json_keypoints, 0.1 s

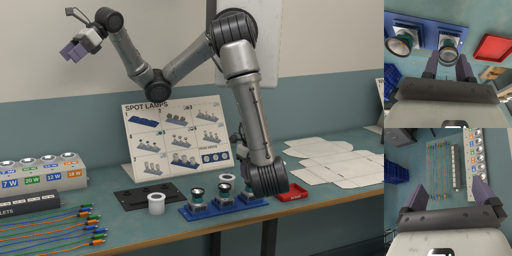R 555 7 493, 63 50 -60, 56 -82 -10, 94. L -37 -15 107, 0 0 -100, -87 -49 0, 39. Base. Camera 28 1459 746, 9 -95 -31, -100 -10 1
{"right": {"points": [479.6, -52.1, 564.9, 522.9, 54.4, 498.3, 586.5, -39.6, 487.1]}, "left": {"points": [-37.1, -14.9, 226.5, -62.3, -29.3, 106.5, -11.2, -0.8, 106.6]}, "base": [0.0, 0.0, 0.000]}

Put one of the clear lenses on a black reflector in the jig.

{"right": {"points": [479.5, -52.1, 564.9, 522.9, 54.4, 498.4, 586.5, -39.5, 487.2]}, "left": {"points": [-37.1, -14.9, 224.1, -61.2, -28.7, 104.0, -12.3, -1.4, 104.1]}}
